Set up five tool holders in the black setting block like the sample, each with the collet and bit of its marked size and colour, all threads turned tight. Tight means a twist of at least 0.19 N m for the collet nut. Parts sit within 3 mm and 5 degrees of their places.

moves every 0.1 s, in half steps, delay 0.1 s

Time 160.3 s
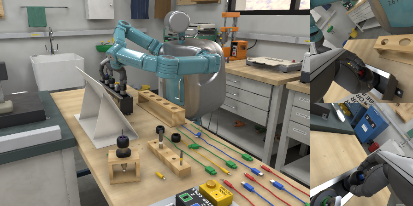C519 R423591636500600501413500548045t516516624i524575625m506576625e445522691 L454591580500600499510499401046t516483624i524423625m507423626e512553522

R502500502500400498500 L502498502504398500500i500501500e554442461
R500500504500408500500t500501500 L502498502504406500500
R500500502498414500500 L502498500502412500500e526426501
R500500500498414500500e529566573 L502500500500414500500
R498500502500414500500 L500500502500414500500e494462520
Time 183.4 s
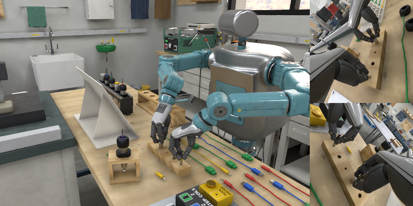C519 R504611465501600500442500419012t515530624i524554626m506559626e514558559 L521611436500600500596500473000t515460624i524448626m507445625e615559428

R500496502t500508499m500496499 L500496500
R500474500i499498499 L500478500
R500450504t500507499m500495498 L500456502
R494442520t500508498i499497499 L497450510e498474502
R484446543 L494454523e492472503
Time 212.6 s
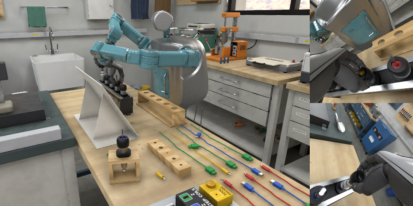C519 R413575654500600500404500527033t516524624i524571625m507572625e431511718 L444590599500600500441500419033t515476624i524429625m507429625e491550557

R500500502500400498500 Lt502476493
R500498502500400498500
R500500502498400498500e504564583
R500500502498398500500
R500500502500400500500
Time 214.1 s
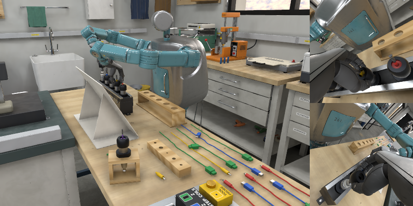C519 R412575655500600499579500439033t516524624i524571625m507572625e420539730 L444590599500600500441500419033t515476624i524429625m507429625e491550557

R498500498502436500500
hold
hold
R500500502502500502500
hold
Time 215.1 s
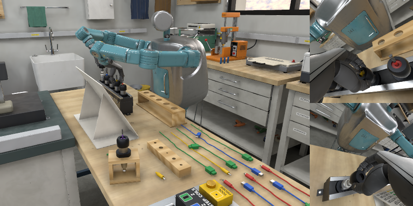C519 R412576655500600501598500483033t515524624i524571625m507572625e417539717 L444590599500600500441500419033t515476624i524429626m507429625e491550557

R500506500
hold
R498504500
hold
R500502500
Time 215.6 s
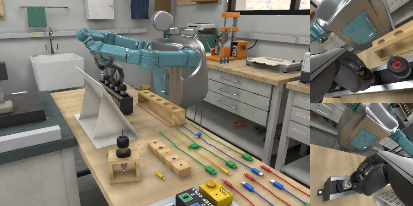C519 R412577655500600501598501483033t515524624i524571625m507572625e417540717 L444590599500600500441500419033t515477624i524429626m507429625e491550557

hold
hold
R498512500498502500500
R498524500
R500532500e499506506
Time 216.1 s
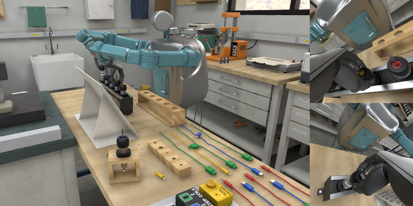C519 R412580655500600500598500482033t515524624i524571625m507572625e417541718 L444590599500600500441500419033t515477624i524429626m507429625e491550557

R500534500
R500534500
R500532500
R500526500
R500522500500508500500
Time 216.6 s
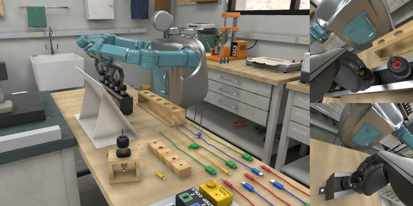C519 R412589655500600500598500482033t515524624i524571625m507572625e416544719 L444590599500600500441500419033t515477624i524429626m507429625e491550557

R500512500500544500500
R500504502500584500500e517496576
R500502500498604500500
R500502500498608500500
R500502500498608500500
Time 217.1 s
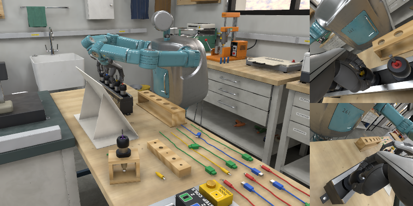C519 R412590655499600500570501429033t515524624i525571625m507572625e419544732 L444590599500600500441500419033t515477624i524429626m507429625e491550557

R500502500498606500500e537490572 Lt504477493i497513497m499510498e500498500
R500502500498600498500
R500502500498592498500
R500502500498590498500t503524493i498489498m499487496
R498502498498590500500e510478505
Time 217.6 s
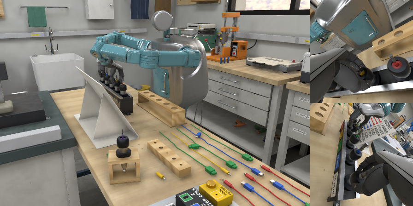C519 R413590655500600500479500402033t515524624i524571625m507572625e428541750 L444590599500600500441500419033t516477624i523429626m506430626e491550557

R498504498500592500500
R498504498500596500500e483484466
R498504498500602500500
R498502498500606500500e472458419 Lt501476493i499513497m500509497
R498502498500608500500
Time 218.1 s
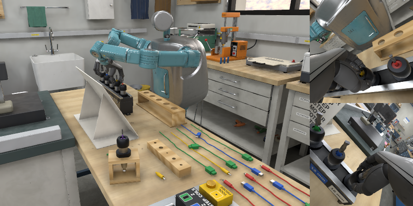C519 R413590654500600500411500455033t515524624i524571625m506572625e425534738 L444590599500600500441500419033t517477624i523429626m506430626e491550557

R498504498500608500500e481452390
R496504500502608500500e491452385
R496502500502608500500
R498502500502608500500e502478394
R498504500502608500500e515466405
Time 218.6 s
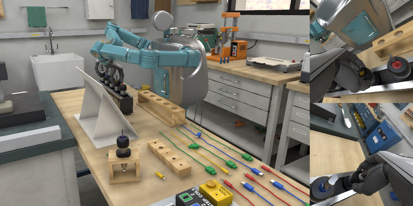C519 R413590654500600498409501540033t514524624i524571625m506572625e422525716 L444590599500600500441500419033t516477624i523429626m506430626e491550557

R498502500504600500500e520468420
R498502500502562500500
hold
Rt505524493
hold
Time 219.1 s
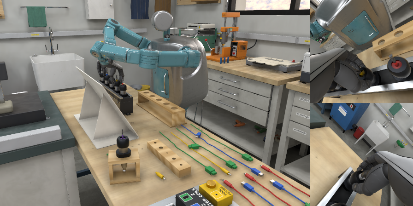C519 R412590654499600499444500583033t514524624i524571625m506572625e425520701 L444590599500600500441500419033t516477624i523429626m506430626e491550557

Rt503517495i499492498m499491497 Lt500483496i499509498m500507498
Rt500505499i500498499m500497499 Lt500495499i500503499m500502499
Rt499500500i500501500m500501500 Lt500501500i500499500m500499500
Rt500499500i500502500m501502500 L500502500500498500500t500501500i500499500m500499500
R500502500502490498500t500499500i500502500m500502500e502496502 L500502500500488500500t500502500i500498500m500498500
R502502500502452498500t500499500i500503500m500503500 L500502498500452500500t500502500i500498500m500497500
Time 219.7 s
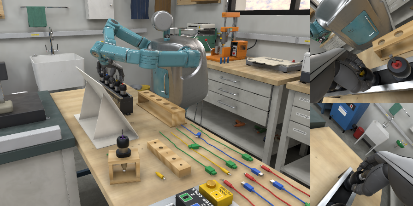C519 R412591654499600499444500583037t514521624i524572625m506574625e425520701 L444591599500600500442500418037t516479624i523427626m506428626e491550556

R502500502500414500500t500495500i500504500m500504500e502490557 L500500498500416500500t500505500i500495500m500494500
R502498502500398500500t500495500m500502500 L502498500500398500500i500496500m500496500
R502498502500394500500t501496500 L502498500500394500500t500503500e581482438
R500500502500394500500t501499500 L500500500502392500500i500501500
R500500502500396500500e505534611 L500498500502394502500i500501500
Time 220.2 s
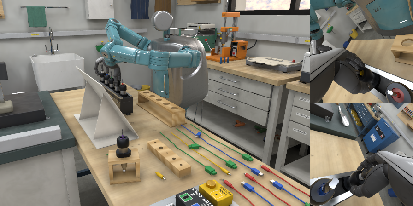C519 R412591654500600500403500526046t514516624i524576625m506577625e425520716 L444591599500600499509499400046t516484624i524422626m506423626e505549543

R502500502500404500500 L502498502502402502500t499500500e558442480
R500500502500410500500 L502498502502410502500
R498502502500414500500 L500498500502414500500
R498502500500418498500 L500498500502416500500e515436516
R498500500500418498500 L500500502502416500500e496454520
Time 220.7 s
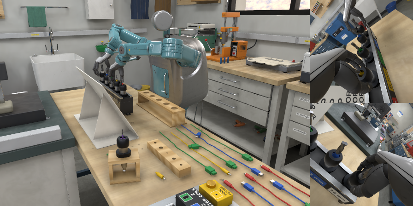C519 R413591655499600500419499442045t515516624i524576625m506577625e427530742 L444591599500600499582499443046t515484624i523423626m506423626e518535539

R500500502498416500500 L500500502500416500500e476486518
R498502502498416500500 L498498502500414500500
R496500500500414500500e489542505 L498498500500412500500
R498500500500410500500e475554486 L500498500500410502500
R500502502500404500500 L500500500500406500500
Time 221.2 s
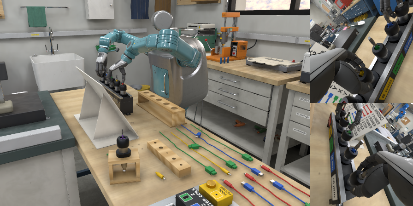C519 R412591655500600500482500402045t515516624i524576625m506577625e429540749 L444591599501600500598499517046t515484624i523423626m506423626e512527546

R500502500500398500500 L498500502500398500500
R498500498500394502500 L498500502500394500500e431482584
R500500498500392502500 L500502502498392498500e439482586
R500500498500392500500t500504500i500497500m500497500 L500502500498392498500t500496500i500504500m501505500
R500500498502392500500t500510500i500495500m500491500e471500403 L500500502500392500500t500490500i500505500m501506500e453506568
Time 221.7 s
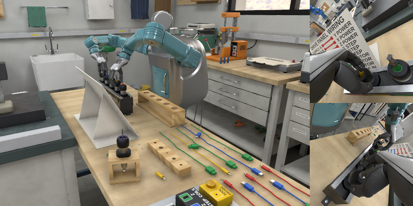C519 R412591655500600499575500434045t515516624i524576625m506577625e418547731 L444591599500600500536500593046t515484624i524423626m506423626e493522569

R500500498502406500500t500505500m500494500 L500502500500406500500t500490500i500505500e468500559
R500500500502446502500t500504500i500496500m500501500 L500500500500448500500t500496500i500505500m500506500
R500500502502482502500t500505499m500498499 L500498502498484500500t501502500i500506500m500501500e498488520
Rt501515497i499493499m500493498 L500500502500498500500t501493498i500503499m499505498
R500502500500512500500t502524493i498488497m500488496 L500500502500512500500t502482496i499507498m499509497
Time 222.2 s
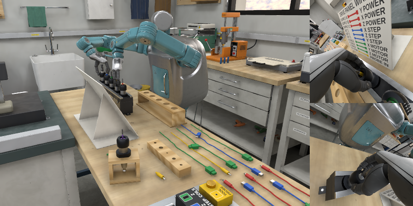C519 R412591654500600499598500481036t515522624i524573625m506573625e416546719 L444591599500600500483500599036t514479625i524429626m507428626e489521577

R500502500500552500500t503524493i498487497m500488496 L500500500500552500500t502473492i499511497m499513495
R500500502500590500500t503525492i498486496m500487496e518500582 L502500500500590500500t502473492i499512497m500513495
R500500502500606500500i498486497 L502500500500606500500m500514495
R500500502500608500500e533492592 L502498500500606500500i498512497
R500500502500608500500 L500498498500606500500
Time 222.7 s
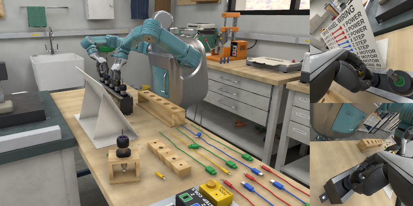C519 R412591655500600500575500433033t514524624i524572625m507571625e419547733 L444591599500600500537500593032t516477624i524430625m507429625e495518569

R500500500498606500500 L500500498500606500500
R502502500498598500500 L500500498500600500500
R502502500498592500500e527484537 L500500498502592500500
R502500500500590500500 L500500498502588498500
R502500500500590500500 L500500498500588500500t500475493m500513496e549532453
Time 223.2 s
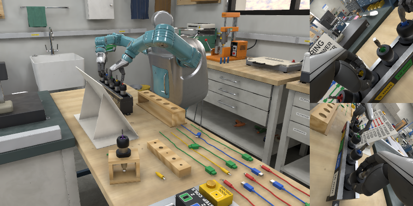C519 R412591655500600500483500401033t514524624i524572625m507571625e428543750 L444591599500600500598500518032t516477624i524430625m506429625e513526546

R500502498500588500500 L500500498500588500500
R500500498500586500500 L498500496502586500500
R500500498500584500500 L498500496502584500500
R500502498500586500500e478462438 L496500498502584500500t500477493i499511497m499512495e490578479
R500502498500588500500 L496500498500586498500m499512496e471600487
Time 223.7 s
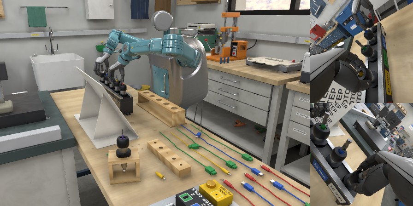C519 R413591655500600500418500442033t514524624i524571625m507571625e425536740 L444591599500600499582500443033t515477624i524430625m507429626e518538538

R500500498500592500500 L496500496502592498500i499510498
R498500498500600498500 L496500498502600498500
R498502498500606498500t505525493e487470388 L496500498502606500500
R498502498502608500500e501460390 L496500500500608500500
R500502498502608500500e516450395 L496500500500608498500
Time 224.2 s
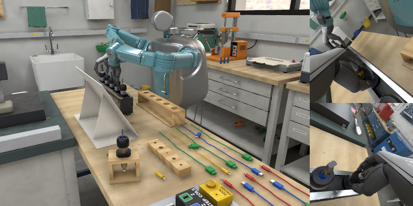C519 R413591655500600499404500528033t514523624i524571625m507570625e421526715 L444591599499600500507500400033t515476624i524429625m506428626e503553545

R498502498502608498500e523456406 L496500502500608498500e420492577
R498500498502590498500i499488497m499489497e523464428 L498500502500588498500
R498500498500548500500 L498498502500546498500
Lt499478494i498511497
L498500502498502500500
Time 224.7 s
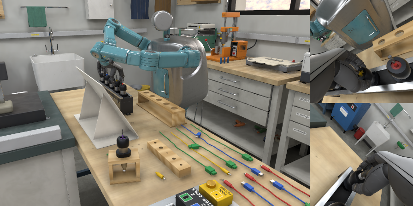C519 R412591654499600500444500583033t514523624i524571625m506570625e425519701 L444591599500600501442501419033t515476624i524429625m506428626e491552556

Rt506524493i498489497m500490497
hold
Rt503514497i499494498m500494498 Lt499488497i499506499m500507498
Rt500501500i500499500m500499500 Lt500499500i500501500m500501500
Rt499499500i501501500m500501500 L498500500500498500500t500501500i500499500m500499500
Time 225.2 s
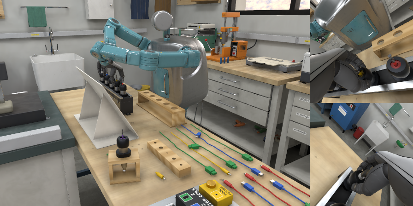C519 R413591654499600499444500583033t515523624i524571625m506570625e425519701 L444591599500600500441500419033t515477624i524429625m506428626e491552557

Rt500499500i500501500m500502500 Lt500501500i500498500m500498500
R500502498500480498500t500499500i500502500m500502500 L498500500500478500500t500502500i500498500m500498500
R500502500500440498500t500498500i500503500m500503500 L498500500500440498500t500502500i500498500m500498500
R502500500500408500500t501495500i500505500m500505500e500494562 L502500500500408500500t499505500i500496500m500496500e565496434
R502498500500396500500t501495500i500503500 L502500500500394500500i499496500m500497500
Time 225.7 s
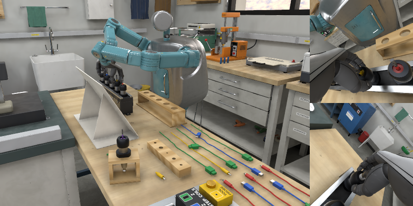C519 R412591654500600499429500571039t514520624i524574625m506573625e425519704 L443591599500600499458499409039t516479624i524425626m506425626e494552553

R502500502502394500500t501497500m500502500 L502498500502392500500i499497500m500499499e583482438
R500500502500394500500t501500500e504524607 L500500500502392500500t500501500i499500500
R500500502500398500500 L502500500502396500500i500501500
R502500502500406500500 L502498502502404500500e554444481
R500500502500412500500 L502498502502412502500
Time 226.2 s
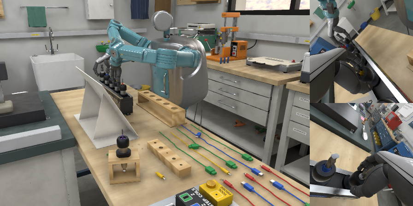C519 R413591654500600500403500474046t515516624i524577625m506577625e426525734 L444591599500600499558499419045t515483624i523423626m506423625e516542538

R498500502500414500500e516546580 L502500500502414502500
R498502502500414500500 L502500502502414500500
R498500500500414498500 L500500502502414500500e491440527
R498500500500416498500 L498500502500414500500
R498500500498416500500e496540516 L498498500500414500500
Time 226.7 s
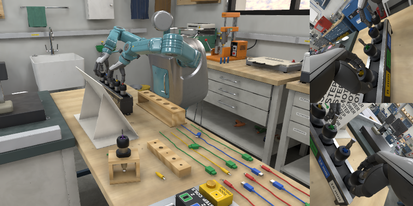C519 R413591655500600501451500413045t515517624i524577625m506577625e430536749 L444591599500600500599500484045t515483624i524423626m506423625e516527543

R498500500498412500500e484556502 L498500500500410500500
R498500502500408500500e472558483 L498500500500408500500
R498502502500402500500 L498500502500404500500e439470570
R498502500500396500500 L500500502500398500500
R500498498500392502500 L500498502500392500500e436486582
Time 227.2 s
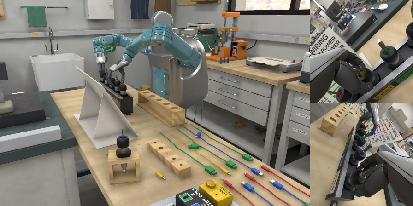C519 R412591655500600500532500405045t515517624i524577625m506577625e423546742 L444591599500600500578500563045t515483624i524423626m506423625e501520559

R500500498500392500500t500501500 L500502502500392500500t500499500i500501500
R498500498500392500500t500506500i500494500m501494500 L500502500498392500500t500495500i500505500m500506500e446506575
R500502498500394502500t500504500i500496500m501496500 L500502500500394498500m500510500
R502500498502420502500t500508499i499497500m500497499 L500498502500422500500t500495500i500506500m500505500
R500500500t501515497i499493499m500494498 L500500502500464500500t500499500i500506500m499500500
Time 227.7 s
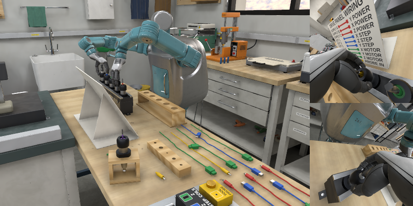C519 R412591655500600499594499465039t515520624i524574625m507573625e416548724 L444591599500600500500500600038t515480624i524427626m506428625e490521574

R500500502502492502500t502524494i499489498m499490497 Li500501500m500502500
R500500502t502523494i499488498m500489497 Lt501489498i499505499m500507498
R500500500500526500500t502524493i499486497m500487496 L502500502500528500500t502481496i499508498m500511497
R500500500500568500500t502524493e512494559 L502500502500568500500i499509498
R500500502500598500500 L500500500500596500500t501481496i499510498m500511497
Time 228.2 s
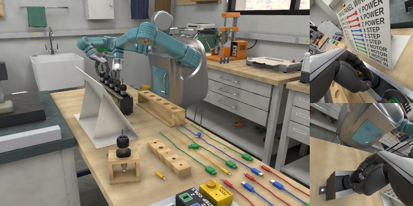C519 R412591654500600500597500474033t515524624i524572625m506572625e416548721 L444591599500600500491500600034t515478624i524429626m506429625e489522575

R500500502500606500500 L500500500500606500500t501481495i499511497m500512496e548488436
R500502502500608500500 L500500500500608500500t501478494i498512497m500513496
R500502500500608500500 L500500500500608500500t501476493i498513497e562506424
R500500500498604500500 L502500500500602500500t501474492m500514495
R500500500498598500500e529486549 L502500498500596500500
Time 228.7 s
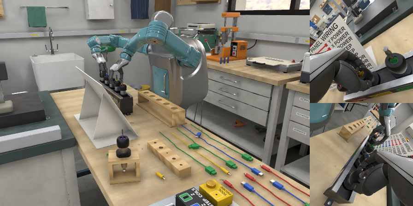C519 R412591655499600501536501407033t514524624i525571625m507571624e423547743 L444591599500600500575500566033t516478624i524430625m506430625e502520558

R500502500498594500500 L500500498500594498500t500476493
R502502500498592500500 L500500498500592498500
R502502500498590500500t504525493i497487497m499488497 L500500498502588498500t500478494i498512497m500513496
R500500498500588500500e490476477 L500500498502586500500
R500500498500586500500 L500500498502584500500t500479494m500512496
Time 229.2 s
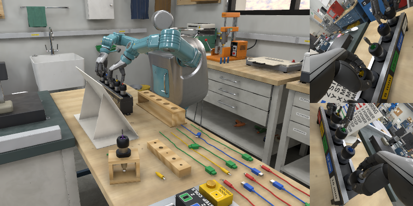C519 R413591655500600500446500416033t514524624i525571625m506571625e427542748 L444591599500600500597500478033t516477624i524430626m506430626e518531541

R500502498500584500500e479464446 L498500498500582498500t499480495i499511497
R500502498500584500500 L498500498500584498500
R498502498500586500500 L498500498500586498500t499480495
R498502498500594498500e479462404 L498502498500592498500
R498502498500604498500t505525493i498488497m500489497 L498502498500600498500
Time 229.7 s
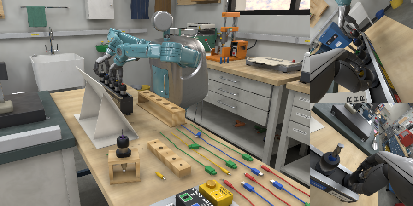C519 R413591655500600499405499470033t514523624i524571625m506571625e423535735 L444591599500600499561500420033t516477624i525430625m507430626e516541538

R498502498502608500500e491464389 L498500498502606498500
R500502498502608500500e511446391 L498500498500608498500
R498502498502608498500e526436398 L498500500500610498500
R498502498502606498500e527452412 L498500500500606498500
R498500498502574500500 L498500500500572498500
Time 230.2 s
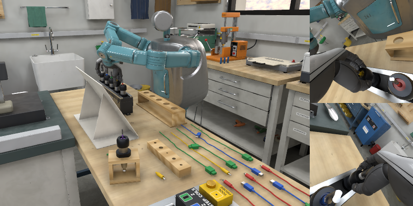C519 R413591654500600499421500561033t514523624i524571625m506571625e423522708 L444591599499600500470500405033t516477624i525430625m507430626e497550549

L498500500498532498500
hold
R498500500500502498500t506524493m500490496
hold
Rt505520494i498490497m500491497 Lt499483496i498509498m500510497
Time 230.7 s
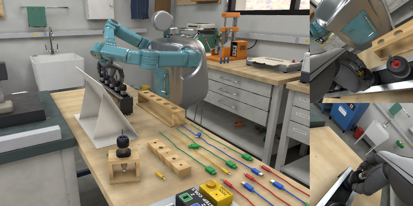C519 R413591654499600500445500583033t515523624i524571625m505570625e425520701 L444591599500600501441500419033t516477624i525430625m507430626e491550557

Rt501509498i499496499m500497499 Lt499493499i499504500m500504499
Rt499500500i500501500m500501500 L498500500498498500500t500501500i500499500m500499500
R498500498500498500500t499499500m500502500 Lt500501500i500499500m500499500
R498500498500496500500t500499500i500502500m500502500 L498500500498496498500t500502500i500499500m500499500
R500502500500464498500t500499500i500502500m500502500e504490519 L500500500500464498500t500502500i500499500m500499500
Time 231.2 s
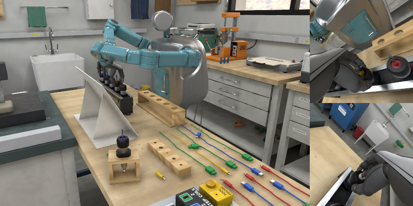C519 R412591654499600499444500583036t514521624i524572625m505572625e425520701 L444591599499600500441500419036t516479625i525427626m507427626e491550556

R500502500502424498500t500496500i500505500m500504500 L500502500500424500500t500505500i500497500m500496500
R504500500502402500500t501495500i500504500m501504500 L502500498500400500500i499495499m500496499e573492431
R502498502500394500500 L502498500500394498500t499503500m500497499
R500500502500394500500t501499500 L502498502500392498500i499499500e580474446
R500500502500394500500 L502500502502392500500
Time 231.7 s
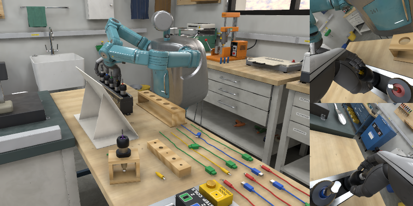C519 R412591654500600500402500522046t515516624i524577625m506577625e425521720 L443591599500600499512499401046t516483625i524422625m507423625e508547542

R502500500500400500500e509536607 L504500500502398500500e563448472
R500500502500408500500 L504498502502408500500e547432491
R500500502500416500500 L502498502502414500500
R498500502498420498500 L502500502502418500500
R498502500500420498500 L502502500502420500500
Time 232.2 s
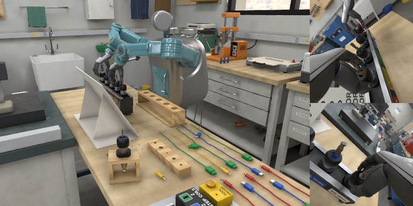C519 R413591655499600500416499446046t515516624i524577625m506577625e427529740 L444591599500600499580499440046t515484625i524423626m507423625e518535539

R498500502500418500500 L500500500500418500500e484476519
R498500502500418500500 L498500500500416500500
R498500500500416500500e495534510 L498500502500414502500
R498500500500412500500e482546494 L498498502500412502500
R498500500500410500500 L500498502500410500500
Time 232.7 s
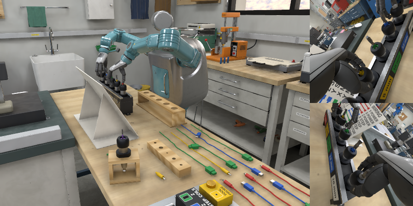C519 R412591655500600500475500403046t515516624i524577625m506577625e429539749 L444591599500600500599500510046t515484625i524423626m507423625e513526545

R498500500500404500500 L498498502500404500500
R500500500500398500500 L500500500500398498500
R500502500500394500500 L500502500500394498500
R500502498500392500500t500502500i500499500m500499500 L500502502500392498500t500498500i500502500m500501500e442492583
R500500498500392500500t500506500i500494500m500494500 L500502502498392498500t500494500i500506500m500507500e450494581
